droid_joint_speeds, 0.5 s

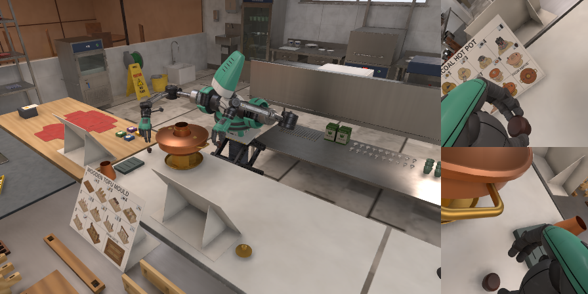R joints 122 78 -106 100 108 -57 -23, 544 -325 105, 1 -1 -100, 75 66 0, 46, tips 15 16 125, 23 77 126, 6 77 126, -10 40 66, -21 39 59. L joints 131 68 -90 112 85 -82 42, 525 253 260, 2 -1 -100, -100 5 -2, 24, tips 15 -26 124, 23 -64 125, 5 -66 125, -10 -43 56, -22 -42 50. Torso joints 174. Base. Camera 1579 1115 981, -68 -55 -48, -62 78 0

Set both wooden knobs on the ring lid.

[-0.04, -0.06, -0.18, -0.11, 0.15, 0.15, -0.29, 0.52, 0.000, 0.000, 0.000, 0.000, 0.000, 0.000, 0.000, 0.000, 0.000, 0.000, 0.000, 0.000, 0.000, 0.000, 0.000, 0.16, 0.08, 0.10, 0.09, 0.05, -0.31, 0.21, 0.91, 0.000, 0.000, 0.000, 0.000, 0.000, 0.000, 0.000, 0.000, 0.000, 0.000, 0.000, 0.000, 0.000, 0.000, 0.000, -0.001, 0.000, 0.000, 0.000]
